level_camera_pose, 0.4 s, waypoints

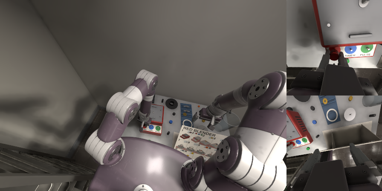R 362 640 262, 0 100 0, 96 0 -28, 94. L 9 854 330, 0 100 0, 90 0 -43, 29. Base. Camera 961, 0 81 59, 100 0 0
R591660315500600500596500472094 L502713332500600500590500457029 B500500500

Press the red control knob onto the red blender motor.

R591660316 L503715333500600500590500457000
